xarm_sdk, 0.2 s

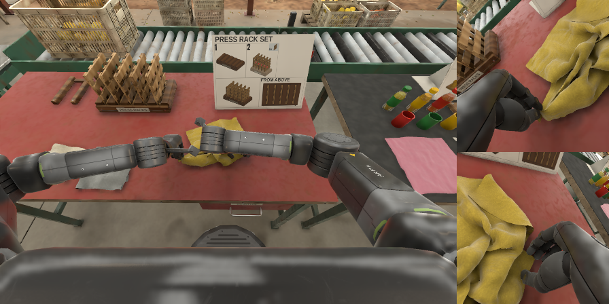R 426 -30 828, 0 -1 -100, 63 -78 1, 26, tips 15 27 125, 21 67 126, 4 68 126, -12 68 122, -28 70 109. L 399 182 851, 0 0 -100, -100 -2 0, 0, tips 13 -43 124, 22 -51 126, 2 -50 126, -12 -47 122, -28 -49 109. Base. Head 0 57. Camera 68 2 1416, 53 0 -85, 0 -100 0
right.set_servo_cartesian([426.4, -29.9, 828.4, 179.7, 0.2, 38.7])
right.set_gripper_position(230)
right.move_thumb(15.2, 26.6, 124.6)
right.move_index(20.8, 67.4, 125.5)
right.move_middle(4.2, 67.7, 125.6)
right.move_ring(-12.3, 68.1, 121.5)
right.move_little(-27.8, 70.1, 109.0)
left.set_servo_cartesian([399.2, 181.9, 850.6, 179.8, 0.1, -88.6])
left.set_gripper_position(0)
left.move_thumb(13.1, -42.6, 123.6)
left.move_index(21.6, -51.0, 125.9)
left.move_middle(2.5, -49.7, 125.7)
left.move_ring(-12.3, -47.0, 121.6)
left.move_little(-27.7, -48.9, 109.0)
base.move(0.0, 0.0, 0.0)
head.move(0.1, 57.4)

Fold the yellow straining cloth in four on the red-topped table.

right.set_servo_cartesian([427.1, -31.1, 828.4, 179.6, 0.2, 38.7])
right.set_gripper_position(229)
right.move_thumb(15.1, 26.7, 124.6)
right.move_index(20.9, 67.4, 125.6)
right.move_middle(4.2, 67.6, 125.6)
right.move_ring(-12.4, 68.0, 121.5)
right.move_little(-27.7, 70.8, 108.9)
left.set_servo_cartesian([399.3, 182.2, 850.5, 179.8, 0.2, -88.6])
left.move_thumb(22.0, -84.1, 97.1)
left.move_index(17.9, -23.2, 110.8)
left.move_middle(5.1, -37.1, 118.3)
left.move_ring(-12.2, -47.4, 121.4)
left.move_little(-28.0, -48.6, 108.9)
base.move(0.0, 0.2, 0.0)
head.move(0.2, 57.3)
